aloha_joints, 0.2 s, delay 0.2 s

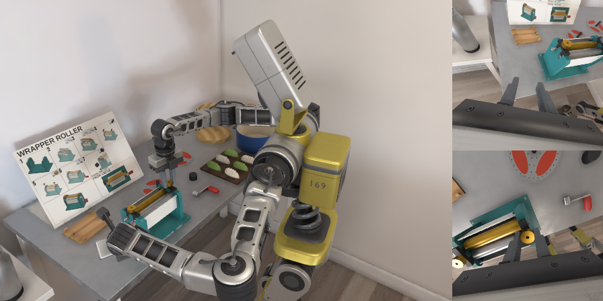R joints 83 -3 -79 72 -100 99 95, 445 78 1010, -1 -1 -100, -38 -93 1, 26. L joints 106 103 -110 110 -69 48 -39, 411 413 1019, 58 -41 -71, -58 -82 0, 36. Torso joints 454. Base. Camera -200 998 1794, 36 -78 -51, -91 -41 -1
[1.843, 1.804, -1.926, 1.925, -1.206, 0.837, -0.674, 0.33, 1.454, -0.048, -1.371, 1.253, -1.744, 1.734, 1.666, 0.23, 0.454, 0.000, 0.000, 0.000]

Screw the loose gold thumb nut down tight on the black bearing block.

[1.844, 1.805, -1.927, 1.925, -1.206, 0.837, -0.674, 0.33, 1.430, -0.050, -1.340, 1.262, -1.782, 1.755, 2.530, 0.21, 0.454, 0.000, 0.000, 0.000]
